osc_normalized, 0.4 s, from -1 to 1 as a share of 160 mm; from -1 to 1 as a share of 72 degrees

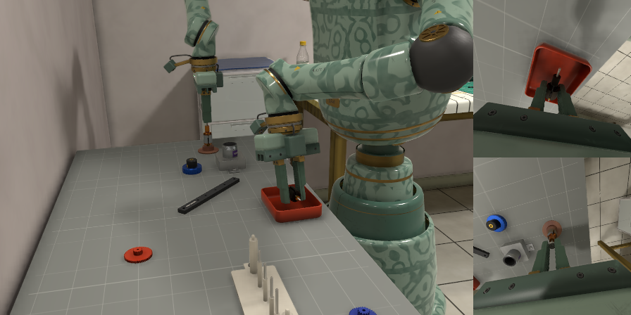R 436 -146 93, -1 0 -100, -20 -98 0, 12. L 401 259 32, 0 26 -97, -100 1 0, 22. Base. Camera 778 968 399, -33 -88 -34, -93 36 -3

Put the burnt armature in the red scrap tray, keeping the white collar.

[0.002, 0.000, -0.053, 0.000, 0.000, 0.000, 0.99, -0.005, -0.001, -0.094, 0.000, 0.000, 0.000, 1.00, 0.000, 0.000, 0.000]
